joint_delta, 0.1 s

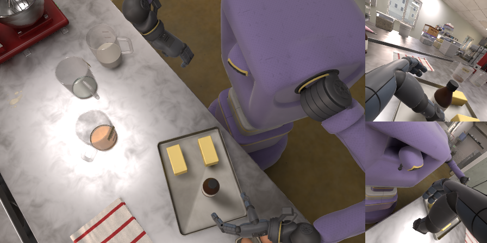R joints 119 19 -97 85 -34 80 108, 418 -22 228, -1 0 -100, -70 72 1, 50, tips 17 7 106, 26 73 107, 7 73 107. L joints 124 119 -118 115 130 -37 15, 397 448 142, 30 -85 -43, -94 -33 -1, 83, tips 17 11 104, 26 -92 106, 7 -92 106. Torso joints 319. Camera 521 456 966, -8 -34 -94, -96 29 -2

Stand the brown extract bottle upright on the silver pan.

R500500500500500500500501t500500500i500500500m500501500 L500500503499502497501500t500500500i500500500m500500500
